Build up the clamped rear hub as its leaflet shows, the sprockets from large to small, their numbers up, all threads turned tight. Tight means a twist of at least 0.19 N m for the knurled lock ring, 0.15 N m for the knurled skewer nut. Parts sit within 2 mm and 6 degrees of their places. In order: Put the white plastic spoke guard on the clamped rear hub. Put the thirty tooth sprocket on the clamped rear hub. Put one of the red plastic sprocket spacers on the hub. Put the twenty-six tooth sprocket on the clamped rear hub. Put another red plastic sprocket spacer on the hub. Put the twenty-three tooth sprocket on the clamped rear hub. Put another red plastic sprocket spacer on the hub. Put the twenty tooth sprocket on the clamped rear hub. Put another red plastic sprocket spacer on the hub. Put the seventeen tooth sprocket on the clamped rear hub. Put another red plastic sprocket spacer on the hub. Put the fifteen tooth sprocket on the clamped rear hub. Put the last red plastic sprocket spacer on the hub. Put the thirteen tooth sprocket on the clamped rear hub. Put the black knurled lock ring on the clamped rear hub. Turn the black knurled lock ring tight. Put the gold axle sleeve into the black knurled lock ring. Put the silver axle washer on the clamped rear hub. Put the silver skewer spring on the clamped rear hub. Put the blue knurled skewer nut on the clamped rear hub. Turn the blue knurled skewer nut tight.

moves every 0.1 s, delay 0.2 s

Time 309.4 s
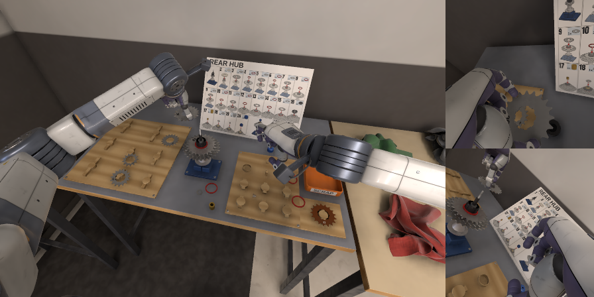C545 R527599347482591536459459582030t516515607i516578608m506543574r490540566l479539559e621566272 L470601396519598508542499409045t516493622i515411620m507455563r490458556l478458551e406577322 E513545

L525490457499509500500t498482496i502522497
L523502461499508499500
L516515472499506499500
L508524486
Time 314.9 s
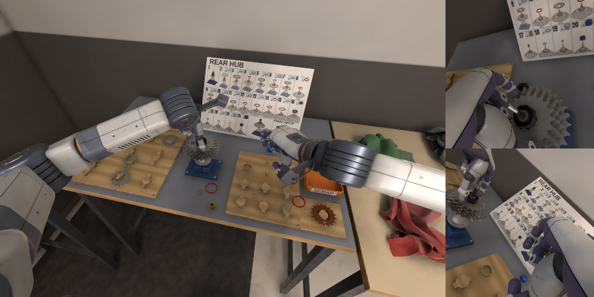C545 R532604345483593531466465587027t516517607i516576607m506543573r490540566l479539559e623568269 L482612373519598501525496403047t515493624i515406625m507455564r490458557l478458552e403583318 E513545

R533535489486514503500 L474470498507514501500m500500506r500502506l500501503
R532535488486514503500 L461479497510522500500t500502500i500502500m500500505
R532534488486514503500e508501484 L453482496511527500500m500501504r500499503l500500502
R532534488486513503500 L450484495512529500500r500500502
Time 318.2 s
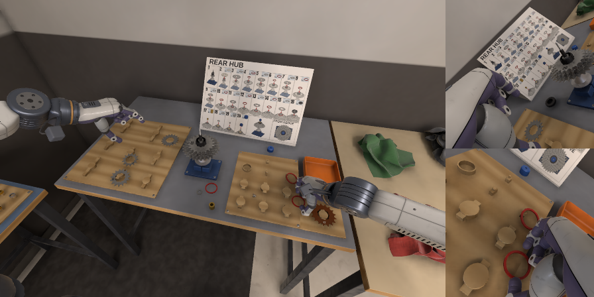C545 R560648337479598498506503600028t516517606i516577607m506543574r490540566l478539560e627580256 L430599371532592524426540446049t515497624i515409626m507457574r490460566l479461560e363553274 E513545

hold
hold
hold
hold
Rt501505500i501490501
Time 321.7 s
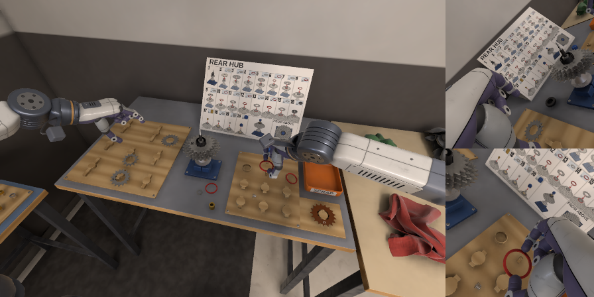C545 R530618351479598495492503600023t517520607i517571608m506545563r490543556l478542551e612569282 L430599371532592524426540446049t515497624i515409626m507457574r490460566l479461560e363553275 E513545

R456468521501494501500e462481528
R455470521501493501500
R454474521500493500500
R451481523500494500500
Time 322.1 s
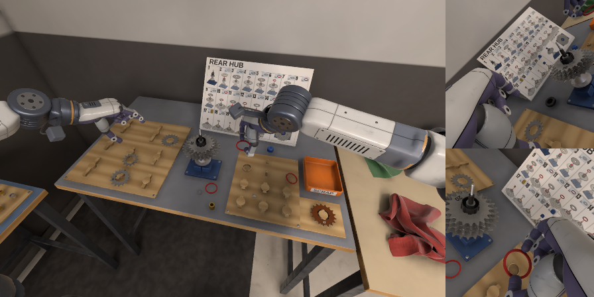C545 R513605360480598493484503599023t517520607i517571608m506545563r490543556l478542551e598562295 L430599371532592524426540446049t515497624i515409626m507457574r490460566l479461560e363553275 E513545

R449489524501495500500
R452500522501495500500e449497515
R460509518501496500500e458501509
R476520511e474509504
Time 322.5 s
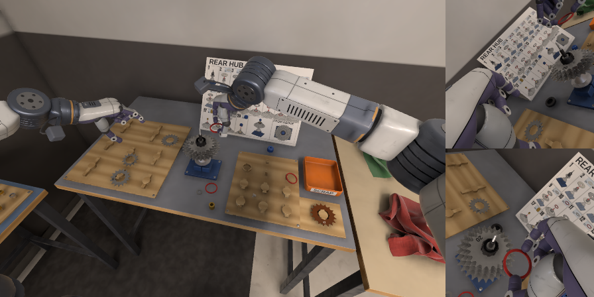C545 R493597369480598491475503597023t517520607i517571608m506545563r490543556l478542550e578558304 L430599371532592524426540446049t515497624i515409626m507457574r490460566l479461560e363553275 E513545

R491528504500499501500e491514500
R500532501
R501530500
R500520500
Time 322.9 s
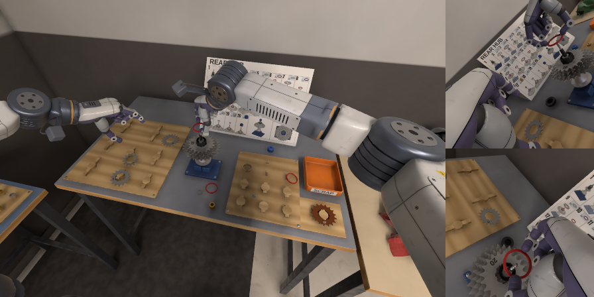C545 R482603374481598491471503596023t517520607i517571608m506545563r490543556l478542550e567561306 L430599371533591524426540446049t515497624i515409626m507457574r490460566l479461560e363553275 E513545

hold
hold
hold
R501500500
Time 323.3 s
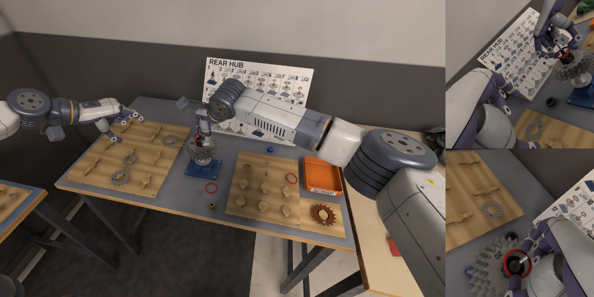C545 R482611374480598490470503595023t517520607i517571608m506545563r490543556l478542550e566565306 L430599371532592524426540446049t515497624i515409626m507457574r490460566l479461560e363553274 E513545

hold
hold
R501500500
hold
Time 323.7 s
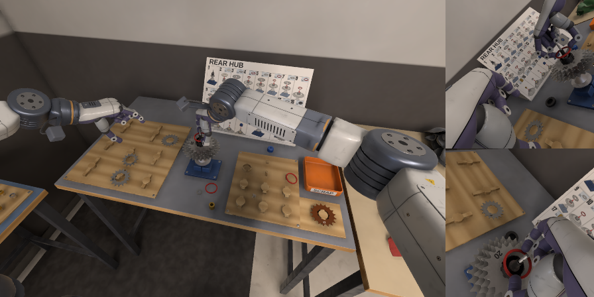C545 R482611374480598491471503596023t517520607i517571608m506545563r490543556l478542550e566565306 L430599371532592524426540446049t515497624i515409626m507457574r490460566l479461560e363553275 E513545

hold
hold
R499503501496500499500
R499505501491500499500
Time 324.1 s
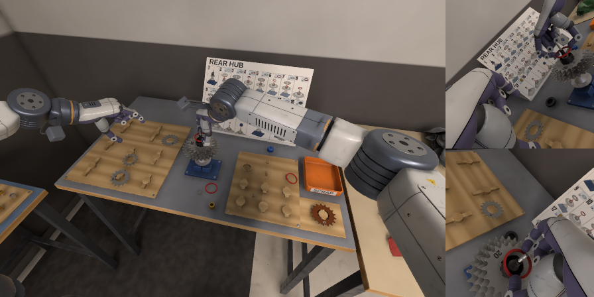C545 R483611374480598491471503596023t517520607i517571608m506545563r490543556l478542550e567565306 L430599371532591524426540446049t515497624i515409626m507457574r490460566l479461560e363553275 E513545

R498507502488501499500
R499507502488501499500e482495502
R499506501492500499500e487492502
R500504500e494493502
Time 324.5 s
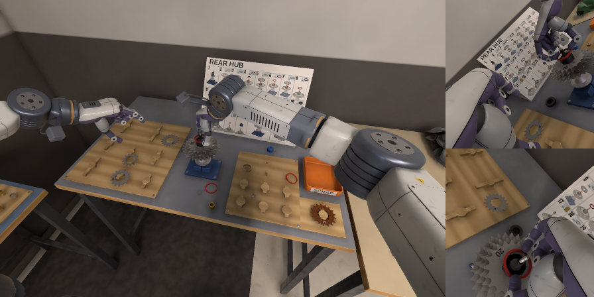C545 R482614374481596479471515595023t517520607i517571608m506545563r490543556l478542550e562565306 L430599371532592524426540446049t515497624i515409626m507457574r490460566l479461560e363553275 E513545

R501502499e501497500
R501501498
R501501497502500501500t499504498i501495499
R501501497504500501500t499502498i501496499l501500501
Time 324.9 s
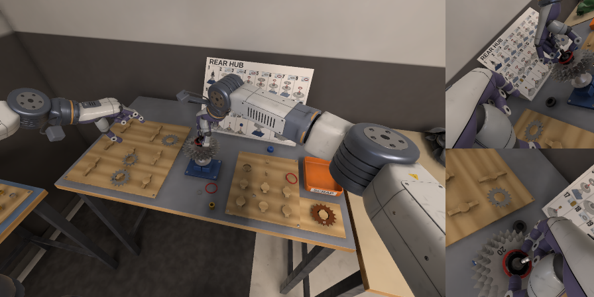C545 R482615374482595474471520594023t517520607i517571608m506545563r490543556l478542550e559563307 L430599371533591524426540446049t515497624i515409626m507457574r490460566l479461560e363553274 E513545

R501501497506500501500t500503498i501495499
R500501498507500502500i501493498
R500501498507500502500t500503499i501492498
R500502498506500502500t500504499i501491497
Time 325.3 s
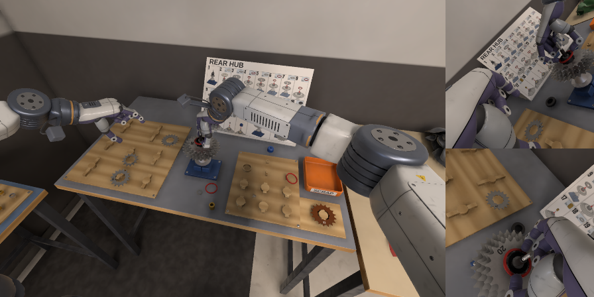C545 R482615373481596479471515595022t516522606i517572608m506545563r490543556l478542551e562564306 L430599371533592524426540446049t515497624i515409626m507457574r490460566l479461560e363553274 E513545

R500502499505500502500
R500503499503500502500
R499503500502500501500
R499503500i501492497
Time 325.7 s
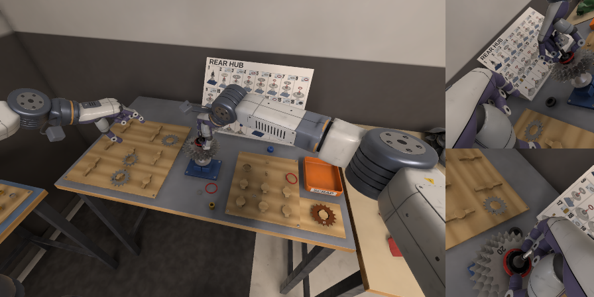C545 R482616374478597488471505595022t516521606i517572609m506545563r490543556l478542551e566565306 L430599371533591524426540446049t515497624i515409626m507457574r490460566l479461560e363553274 E513545

R499504500t500503499
R499505500t500502499i501494498
Rt500500499i501496498m500500501
Rt500501499i501495498m500499502r500499501l500499501
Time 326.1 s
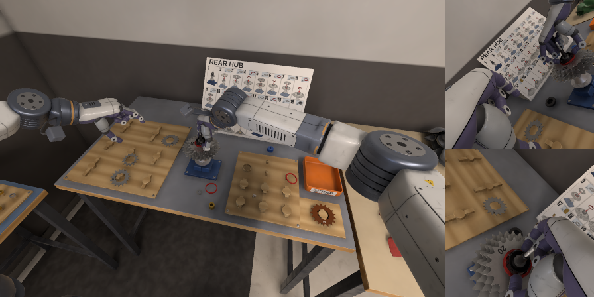C545 R482617374477597489471504596022t516521606i517572608m506545563r490543556l478542551e567566305 L430599371532592524426540446049t515497624i515409626m507457574r490460566l479461560e363553275 E513545

Rt500502499
R500500500t500501499i500496499r500499501
Rt501502499
Rt500501499i500498499
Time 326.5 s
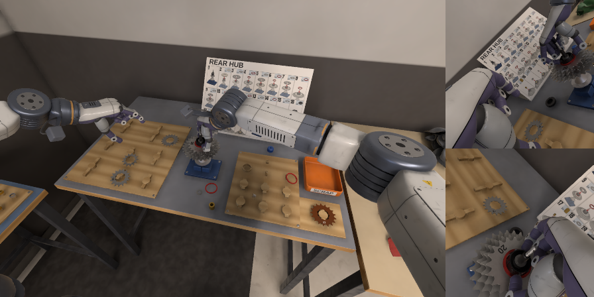C545 R482618374477597489471504596022t516521606i517572608m506544564r490542557l478541552e567566305 L430599371532592524426540446049t515497624i515409626m507457574r490460566l479461560e363553275 E513545

R500499500t500500501i501500500
Rt499498500i500502500
Rt499495501i500504500
Ri499506500m500500502r500500502l500500502
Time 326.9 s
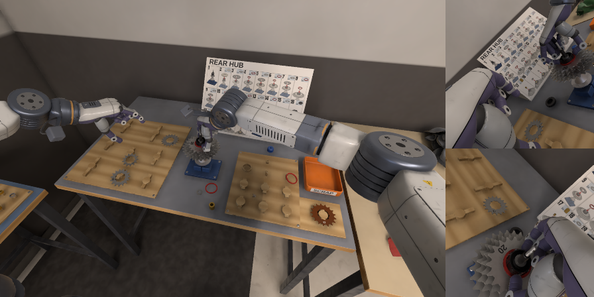C545 R482618374477597489471504596022t516521607i517572608m506544564r490542557l478541552e567566305 L430599371532591524426540446049t515497624i515409626m507457574r490460566l479461560e363553275 E513545

Rt500497500m500499506r500499504l500500503
Rt501499500m500499507l500500503
R500499500m500500506r500500504l501498505 L501501503500499500500t500499499i499503497
R500493500m500500504l501498503 L506505519496495501500t500495495i500504495
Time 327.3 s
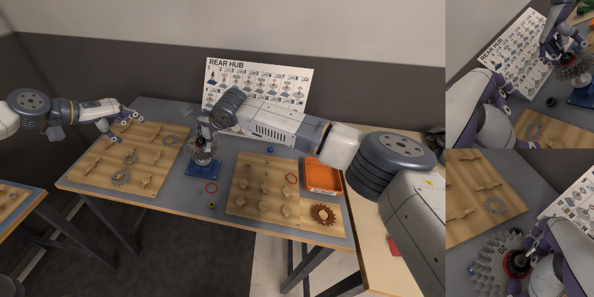C545 R482618374477597489471504596029t515516607i516577608m506544567r490542559l478541554e567566305 L430599371533591524426540446049t515497624i515409626m507457574r490460566l479461560e363553275 E513545

R500485501500499500500r500500502l501499503 L512510536492491501500t501488500i501510501m500500499r500500499l500500499
R500473502r500500502 L515519544488486502500t500499498i500499499m499500500r500501500l501500500
R502464501 L514526543485483503500t500497499i500503499r500501500e523525542
R510461497502497500500r500499501l500500501 L514532539485482503500t501487500i501515496m500500498r500500498l500499498
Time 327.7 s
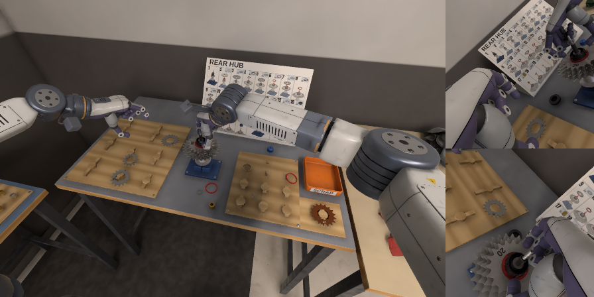C545 R482614374477597489470504595030t516516607i516578608m506543573r490542563l479539558e567565306 L432601378530593521429537439041t515492622i515415623m507457574r490460566l479461559e366560281 E513545

R522468493504494499500r500499501 L513535537486483503500t500504500i500499497m501500500r500499500l500499500
R537482490507490498500 L512539536486484503500t500503498i500496500m500500501l500500501
R548493489510487498500 L512539537487484503500t500495500i500503500m500500499r500500499l500500499
R554500488511485498500r500500501 L512540537487485503500t499505499i499496499m500500501r500500501l500500501
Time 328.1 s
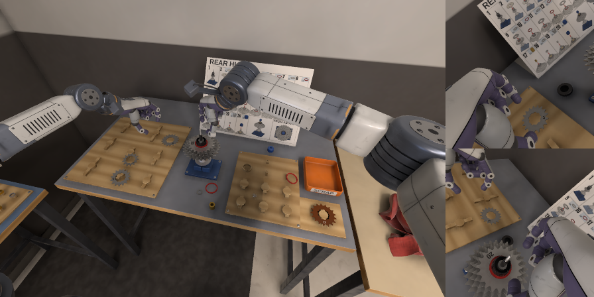C545 R488600373479597491465501594030t516516607i516578608m506543574r490541565l478539559e572559305 L439615395523597506447518417033t516487622i516421621m506457573r490460565l479460559e376570298 E513545

R554500486511484498500 L512536534488486503500t500502499i500498500
R554500485510484497500e551505472 L507524521492490502500t500494497i500504499m500500499r500500499l500500499
R554500486511484497500e549502469 L502510508t499503497i500497499m500499500r499500500l500501500
R553500486511485498500 L498502500500499501500r500500501
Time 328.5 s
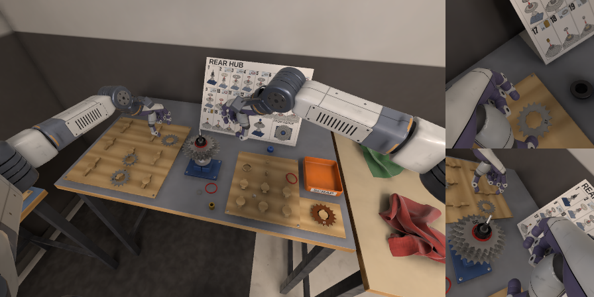C545 R509599367483599503446488584030t516516607i516578608m506543574r490540566l478539560e593561297 L443630408520598492464500407038t515490621i515417621m506457574r490460566l479461560e392576312 E513545

R550500486510486498500 Lm500500501r500500501l500500501
R533500491506491499500
R513501497502496499500
hold
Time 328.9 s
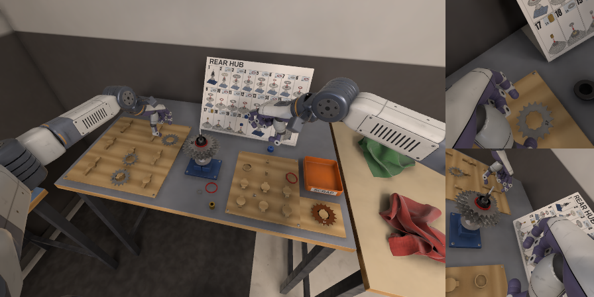C545 R530598362485598514431479569030t516516607i516578608m506543574r490540566l478539560e612562284 L443631409519598492466499406042t514492618i515415620m506456574r490460566l478461559e395577315 E513545

hold
R500500500500500500500
hold
R501500500
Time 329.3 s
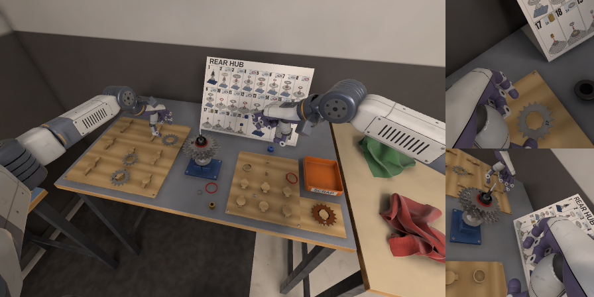C545 R531599362485598514429479568030t516516607i516578608m506543574r490540566l478539560e614563281 L443631409519598492466499406042t515493618i515414620m506456574r490460566l478461559e395577314 E513545

hold
hold
R498500501 L499500501
hold
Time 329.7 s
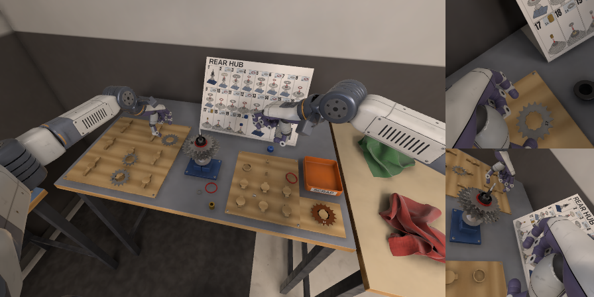C545 R531599362485598515429479567030t516516607i516578608m506543574r490540566l478539560e614563281 L443631409519598492466499406042t515493618i515414620m506456574r490460566l478461559e395577314 E513545

hold
hold
hold
L501515504e507503504
L503529507e514509506
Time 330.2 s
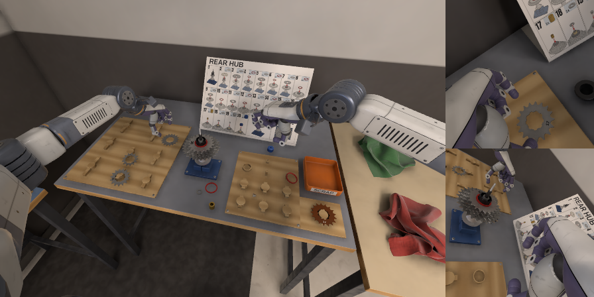C545 R531599362485598515429479568030t516516607i516578608m506543574r490540566l478539560e614563282 L443631409519598492466499406042t515493618i515414620m506456574r490460566l478461559e395577314 E513545

L503532507e515512506
L502526505e512511505
L500518502500500500500
L500513501
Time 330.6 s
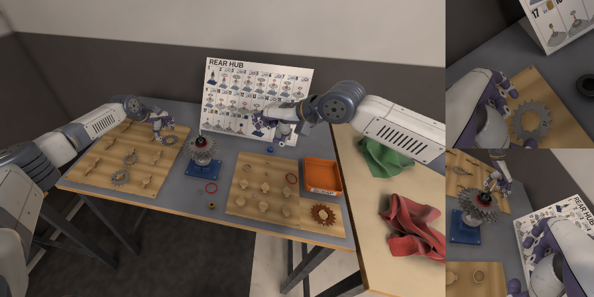C545 R531599362485598515429479568030t516516607i516578608m506543574r490540566l478539560e614563282 L444641411519598492466499406042t515493618i515414620m506456574r490460566l478461559e399580316 E513545

L500509500
L501507500
L501505500
L501504500i500499500
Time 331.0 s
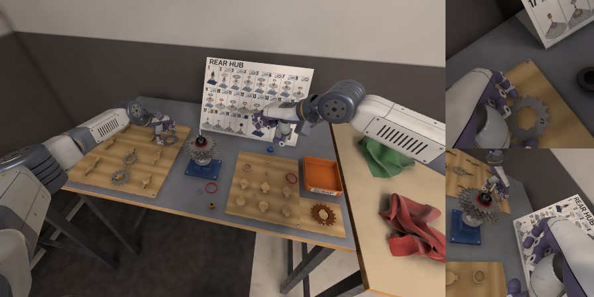C545 R531599362485598515429479567030t516516607i516578608m506543574r490540566l478539560e614563282 L444646412519598492466499406042t515493618i515414620m506456574r490460566l478461559e402583317 E513545

L501505499t501499500
hold
hold
Lt501500500
hold
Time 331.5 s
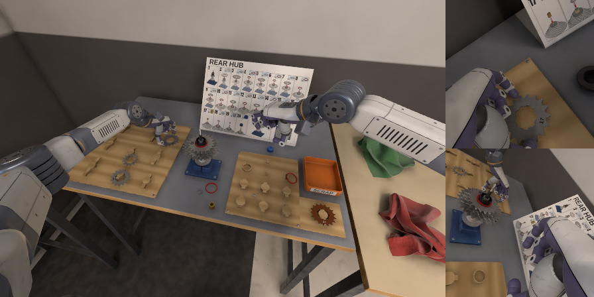C545 R531599362485598515429479567030t516516607i516578608m506543574r490540566l478539560e614563282 L444646412519598492466499406042t515493618i515414619m506456574r490460566l478461559e402583317 E513545

L501505500t501495493i500505492
L501506500
Lt500495492i500505492
R500500500 Lt499497502i501506502
L500500500500500500500t499492503i502513503m500500497r500500497l501500498
Lt500486503i503518502
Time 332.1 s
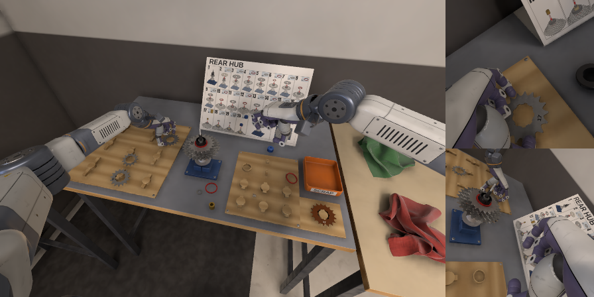C545 R531599362485598515429479568030t516516607i516578608m506543574r490540566l478539560e614563282 L444648412519598491466498406040t516490612i514413612m506456574r490460566l478461559e402584317 E513545

Lt500484499i502518498m500500497r500500497l501499497
Lt501483497i502518496m500500497r500500497
Lm500500497r500500497l501500498
Lm500500497r500500497l500500498
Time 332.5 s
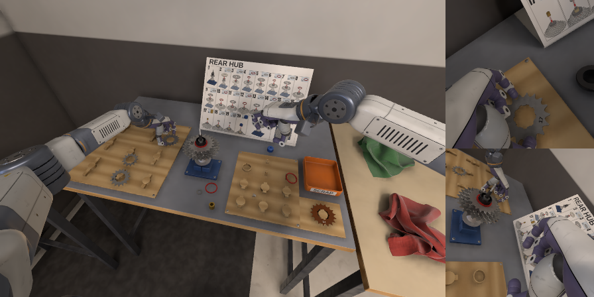C545 R531599362485598515429479567030t516516607i516578608m506543574r490540566l478539560e614563282 L444647412519598492466499406039t515490616i515416616m506456571r490460563l479460557e402583317 E513545

Li502517496m500500497r500500497l500500498
hold
L500500499m500500497r500499497l500499498
L500496499
L500486499m500500497l500499498
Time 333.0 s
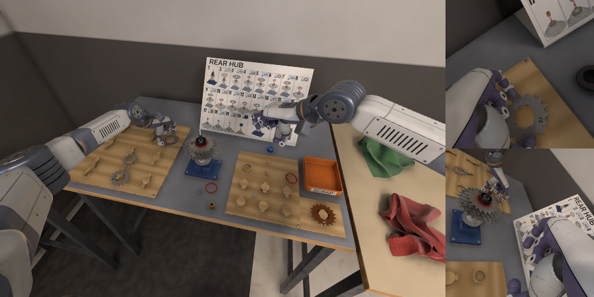C545 R531599362485598515429479567030t516516607i516578608m506543574r490540566l478539560e614563282 L444647412519598492466499406040t515491615i515416616m506456567r490460559l479460554e402583317 E513545

L501474499
L505464494500501500500m500499498r500499499l500499499
L511460489
L517455484500502500500
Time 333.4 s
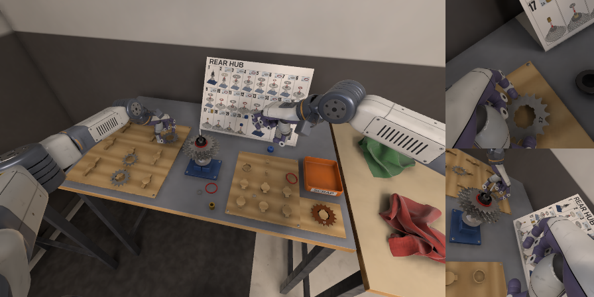C545 R531599362485598515429479568030t516516607i516578608m506543574r490540566l478539560e614563281 L445642411519598491466498406040t515491615i515416616m506456563r490459557l478459552e400581316 E513545

L520452481500503500500r499499499e485480496
L521449480e487478497
L521449479499502499500e490480498
L522449479499503499500e493482499
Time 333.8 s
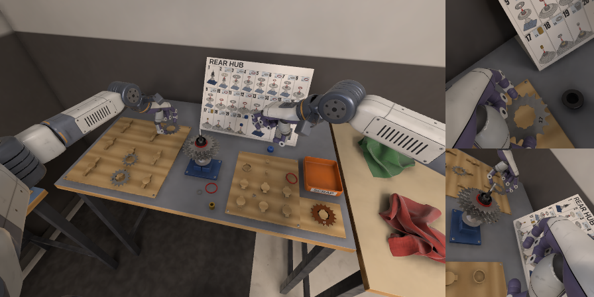C545 R531599362485598515429479567030t516516607i516578608m506543574r490540566l478539560e614563282 L450624406518598491463499407040t515491615i515416616m506455562r490458556l478458551e394574314 E513545

L524452477499503500500
L528457473500503500500
L532466469500503500500
L537477464500503500500
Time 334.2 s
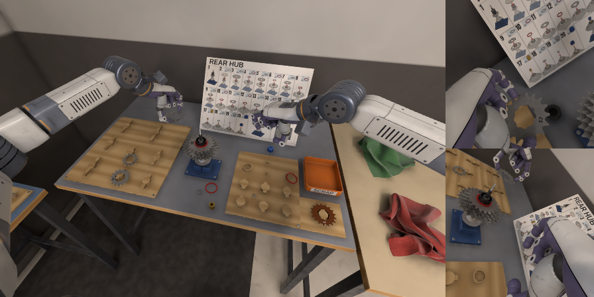C545 R531599362485598515429479567030t516516607i516578608m506543574r490540566l478539560e614563282 L458606398519598490461499408040t515491615i515416616m506455562r490458556l478458551e390567314 E513545

L540488462499503500500
L538501464
L532510470499502500500
L520520481e501505500
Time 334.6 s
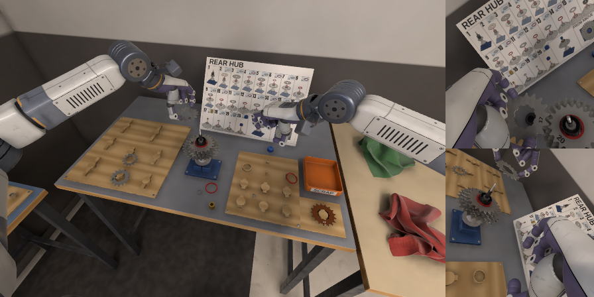C545 R531599362485598515429479567030t516516607i516578608m506543574r490540566l478539560e614563282 L473594383518598490457499410040t515491615i515416616m506455562r490458556l478458551e391564315 E513545

L508527492
L500531499
L499530500
L499520501
